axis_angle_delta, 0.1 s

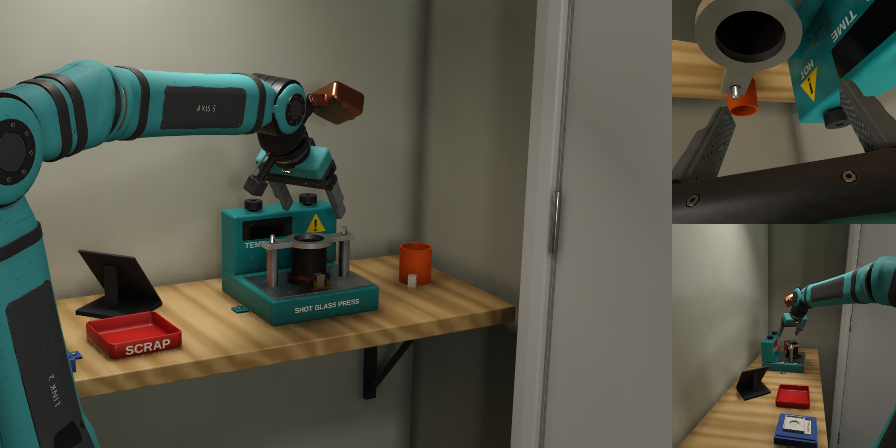R 594 -106 161, 60 -8 -80, 15 99 2, 86. Camera -1045 -707 573, 92 31 -25, 33 -94 2

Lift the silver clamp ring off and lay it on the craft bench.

position: -2.9 -0.5 -1.1; rotation: -0.20 -0.97 0.10 10.1; gripper: 8.6
